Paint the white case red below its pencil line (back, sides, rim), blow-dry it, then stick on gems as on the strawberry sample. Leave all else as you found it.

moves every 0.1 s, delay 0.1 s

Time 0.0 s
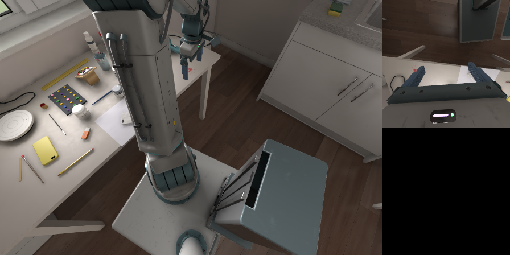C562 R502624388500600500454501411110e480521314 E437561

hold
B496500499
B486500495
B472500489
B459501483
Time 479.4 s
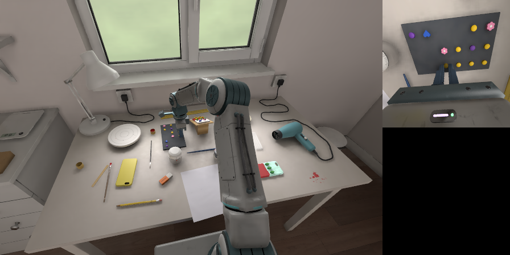C543 R486665415500600500482500598010e524562349 E489542

hold
hold
hold
hold
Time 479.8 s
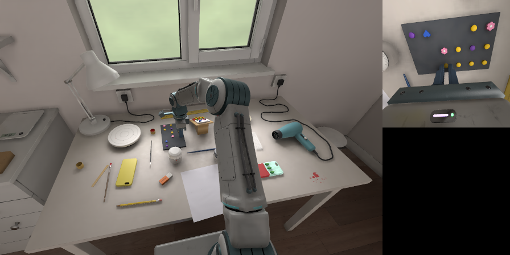C543 R486665415500600500482500598010e524563349 E489542

R501495499
R504490497
R514485490
R526484483
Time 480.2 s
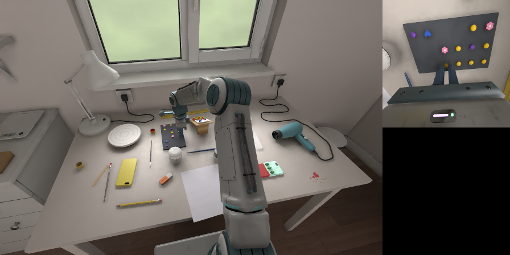C543 R487662415500600501482499598010e526559347 E489542

R537484476
R543485471
R546486469
R546487469e526475471
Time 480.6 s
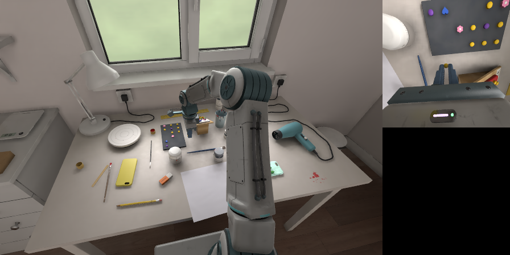C543 R503656404500600501482499598010e535547335 E489542

R546488469
R546488470
R545490470
R545494470
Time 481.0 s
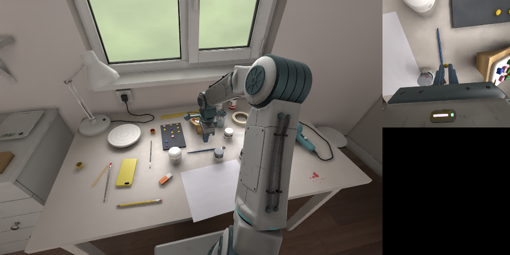C543 R520651393500600501482499598010e542540326 E489542

R546497469
R546499469
R545499470
R545500470e514492475
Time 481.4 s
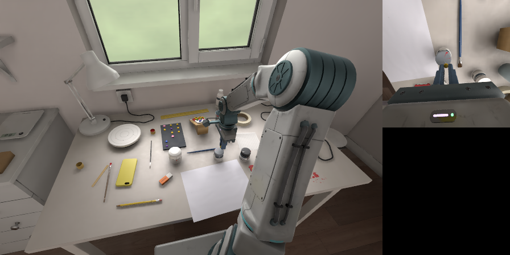C543 R539649380500600501482499598010e548533314 E489542

R545500470e514493476
R545502470
R544508471
R542515472
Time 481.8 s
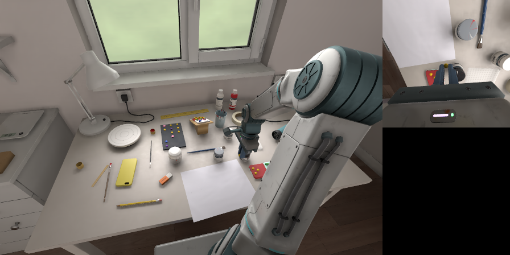C543 R560650366500600501482499598010e555530302 E489542

R539521474
R535524477
R524521484
R513515491500500500500
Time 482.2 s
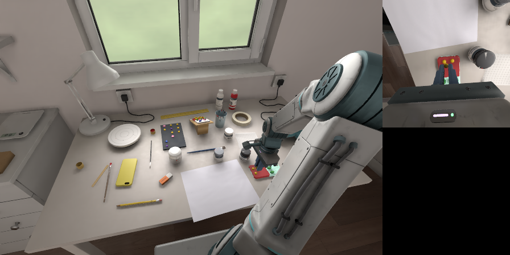C543 R574658356500600500482500598010e560531301 E489542

R504508497
hold
hold
R500500500
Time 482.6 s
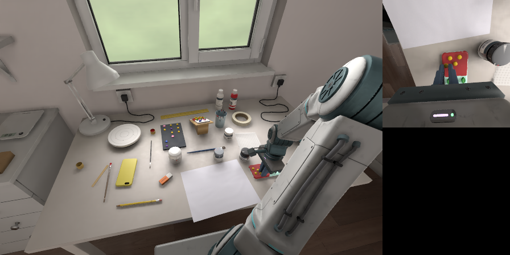C543 R578662354500600500482500598010e563533303 E489542

hold
hold
hold
R500502500
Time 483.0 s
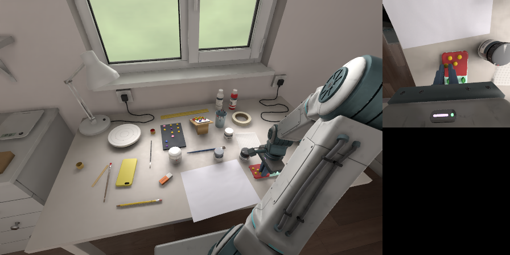C543 R578662354500600500482500598010e563533303 E489542

R500504500
R500507500
R499509499
R499508499
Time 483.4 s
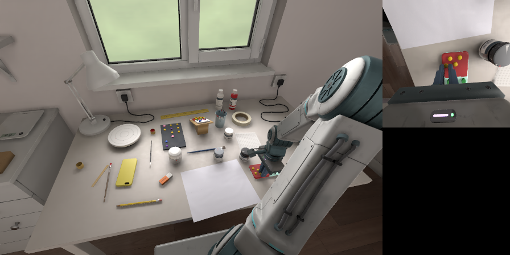C543 R578663354500600500482500598010e564534304 E489542

R500505500
hold
hold
R501503500
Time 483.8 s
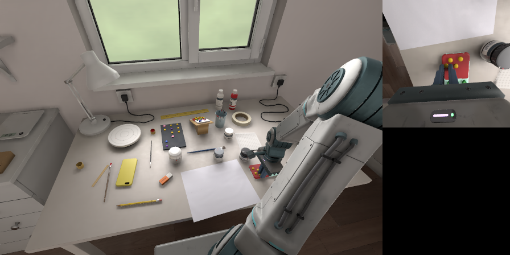C543 R577665354500600500482500598010e565534305 E489542

R501503500500500500507
hold
R500503500500500500510
R500503500500500500504
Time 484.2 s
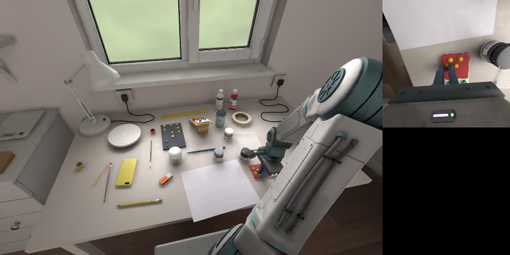C543 R578665354500600500481500598010e565534305 E489542

hold
hold
hold
hold
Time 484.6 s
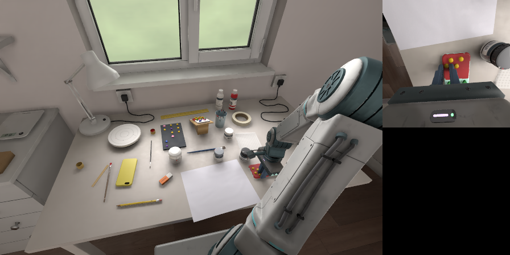C543 R577665354500600501481499598014e564534305 E489542

R501502500
R501500500
R501497500
R500495500
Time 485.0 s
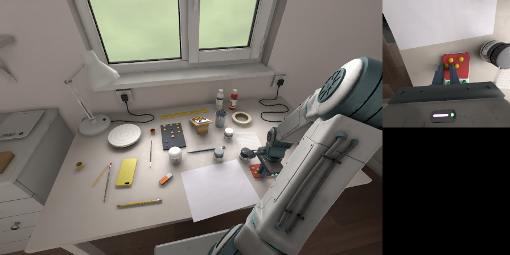C543 R578665354500600500481500598014e564534304 E489542

R500493500
hold
R500498500
hold
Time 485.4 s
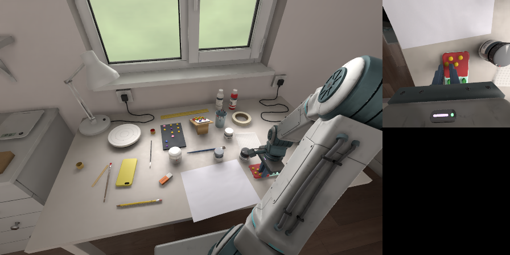C543 R578663354500600500481500598014e563533303 E489542

R500500500500500500494
R500501500
hold
hold
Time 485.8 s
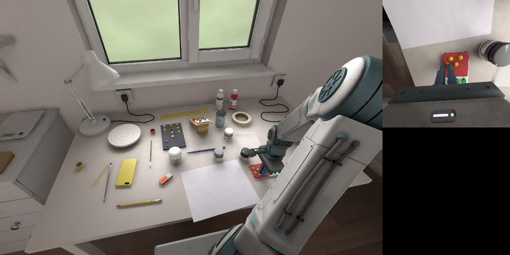C543 R578663354500600500481500598006e564533303 E489542

R500501500500500500494
R500503500
R500504500
R500504500
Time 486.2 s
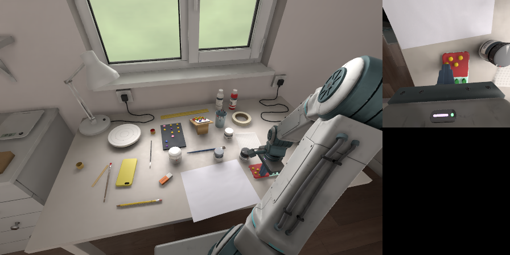C543 R578663354500600500481500598000e564534304 E489542

hold
hold
R499499500
R496493502
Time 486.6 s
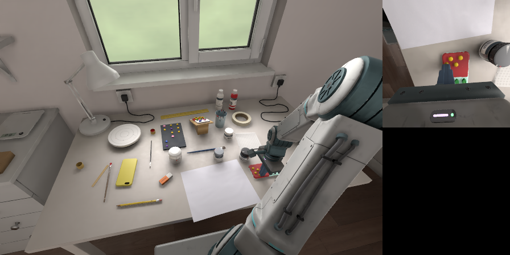C543 R578663354500600500481500598000e564534304 E489542

R487483508
R478476515500500500510e485491494
R470474520500500499506e483492496
R465476524
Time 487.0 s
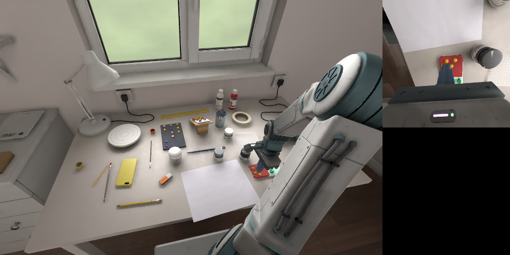C543 R573657357500600500481500598008e560531302 E489542

R460480526500500500505
R459484527500500501506
R458487528
R458489529500500500503
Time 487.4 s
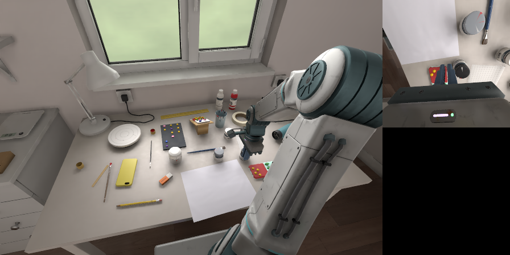C543 R555648369500600500481500598006e551530305 E489542

R458491529
R458491528
R458491528
R457491529500500500503
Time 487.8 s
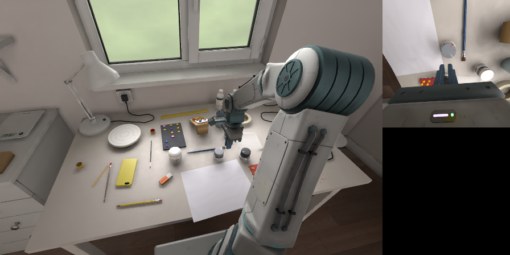C543 R539645380500600500482500598008e547532311 E489542

R457491529e491511522
R457491529
R458490528
R458491528501500500503
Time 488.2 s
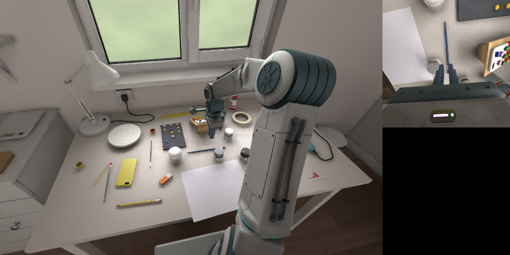C543 R521640392501600500482500598011e543536320 E489542

R458495528
R459501528
R461512527
R464521525500500501503
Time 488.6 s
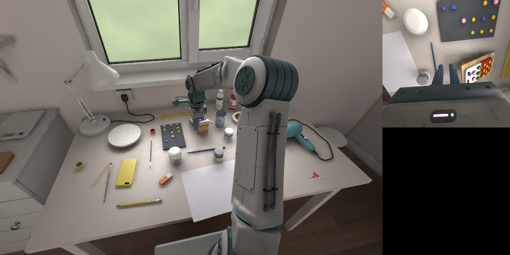C543 R503638404501600500482500598014e535542330 E489542

R465527524
R465528523e481532529
R465529523e480533527
R468527522e478533524
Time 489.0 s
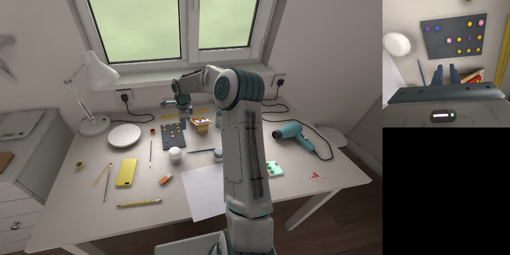C543 R488648414500600500482500598017e527555343 E489542

R475522517e481527517
R483515511e487519511
R492507506
hold
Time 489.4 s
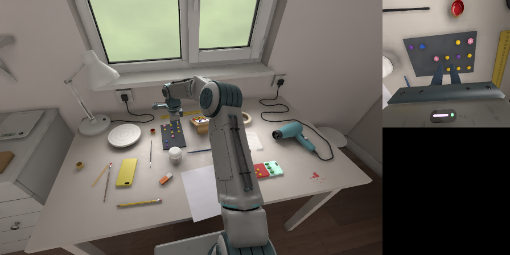C543 R477658421500600500482500598017e519567351 E489542

hold
hold
hold
R498503499
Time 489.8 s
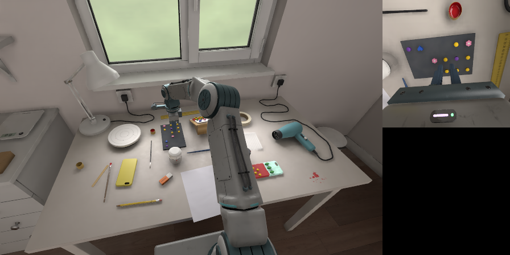C543 R477658422500600500482500598017e519567351 E489542

R497508499
R496513498
R496515499
R497512499
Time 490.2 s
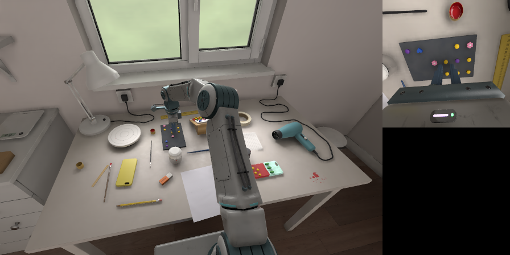C543 R476661421500600500482500598017e518568352 E489542

R499507500
R500502500
hold
R500500500500500500493
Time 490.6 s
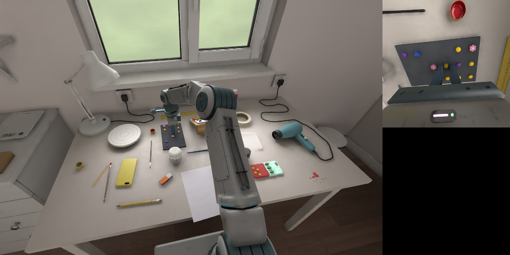C543 R475665421500600500482500598017e517570353 E489542

hold
hold
R500500500500500500497
hold
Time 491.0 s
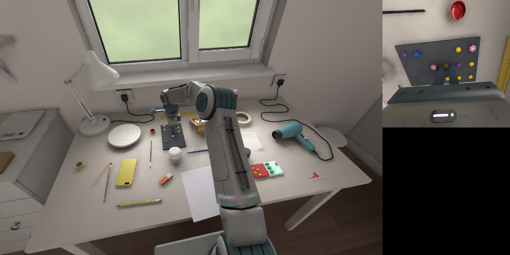C543 R475665421500600500482500598011e517570353 E489542

hold
R500500500500500500495
hold
hold
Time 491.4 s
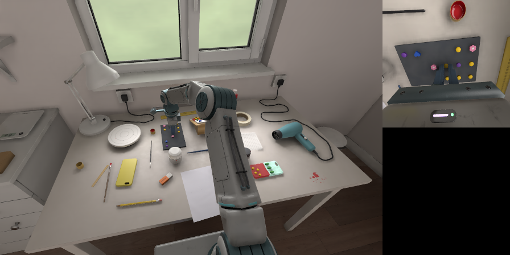C543 R475665421500600500482500598010e517570353 E489542

hold
hold
hold
R501495499
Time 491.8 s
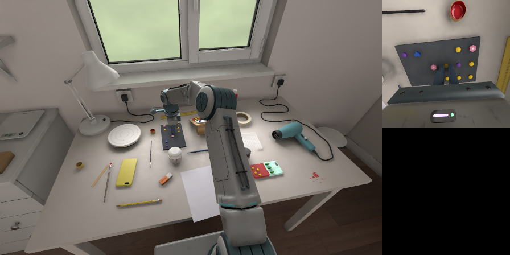C543 R475665421500600500482500598010e517570353 E489542

R504489498
R513479493
R522473488
R532469483
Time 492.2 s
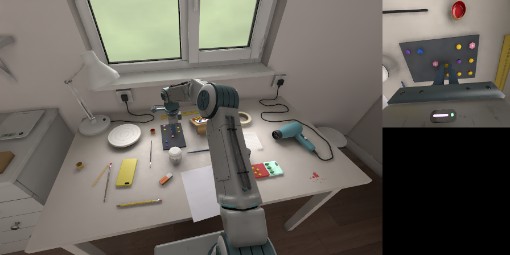C543 R479659419500600500482500598010e521563349 E489542

R537468479e528467477
R539468478
R540468478
R540473478
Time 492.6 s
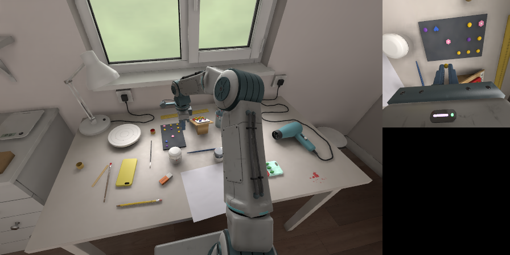C543 R492647412500600501482499598010e530552341 E489542

R540478478
R542490477
R543499477
R544506477
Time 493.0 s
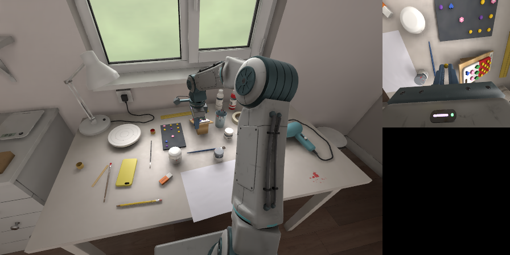C543 R509638402500600501482499598010e538541329 E489542

R544507476e519489480
R544508476e519490480
R544508476e516491481
R543508476e514492481
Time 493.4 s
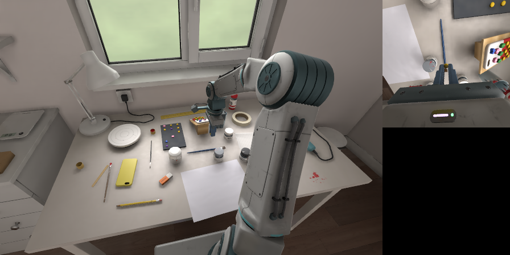C543 R527641393500600500482500598010e546536320 E489542

R543508476
R544508476
R544507477
R543507477
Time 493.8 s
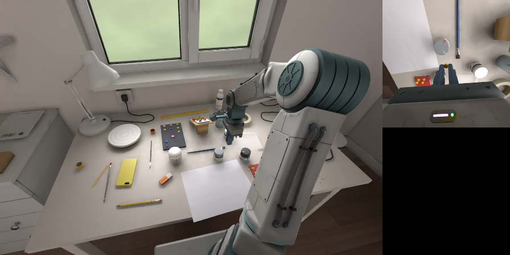C543 R548645381500600500482500598010e552533310 E489542

R543508476
R543510477
R541514478
R534524482e520507499
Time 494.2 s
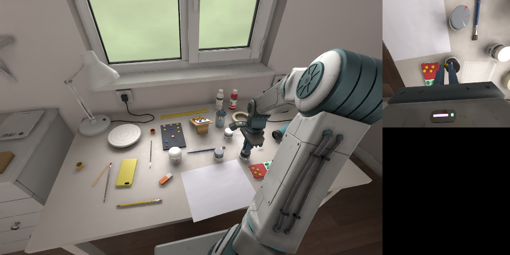C543 R566649372500600500482500598010e558532306 E489542

R525531486e521511506
R514529492e516511510
R507520496
R502510499
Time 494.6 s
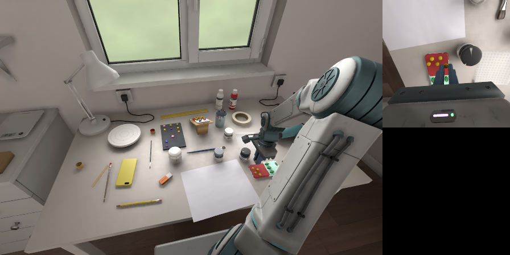C543 R574659366500600500482500598010e564536308 E489542

hold
R500500500
hold
hold
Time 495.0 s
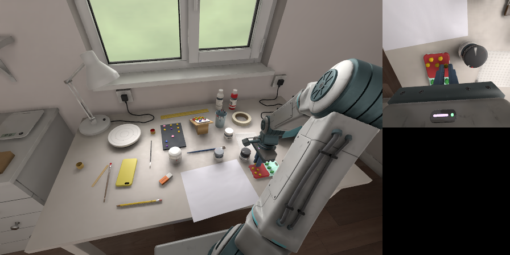C543 R575662366500600500482500598010e565537309 E489542

hold
R499502500
R499504500
R499508500
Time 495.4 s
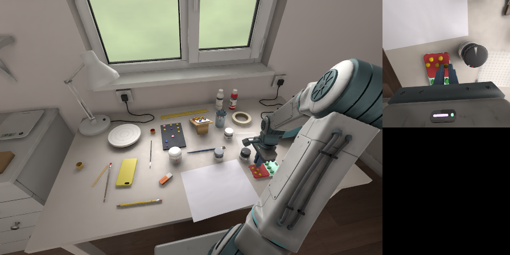C543 R575662366500600500482500598010e565537309 E489542

R499509500
R500508500
R500504499
R500504499
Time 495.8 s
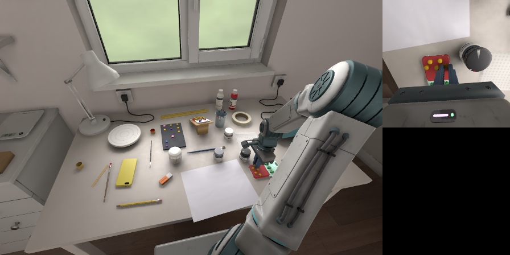C543 R575665366500600500482500598010e566538311 E489542

hold
hold
R500503499
R500502499500500500507
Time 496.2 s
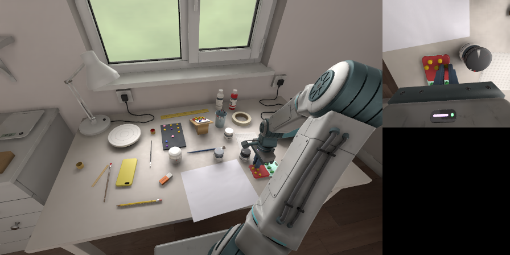C543 R575665366500600500482500598010e566538311 E489542

hold
R500502499500500500510
R500502500500500500504
hold
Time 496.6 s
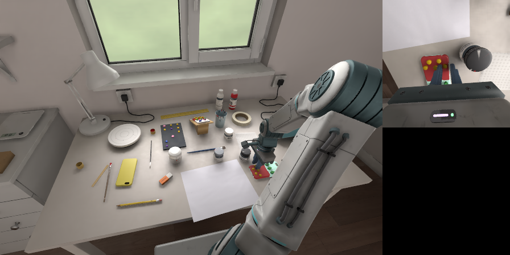C543 R575665366500600501481499598020e566538311 E489542

hold
hold
hold
hold
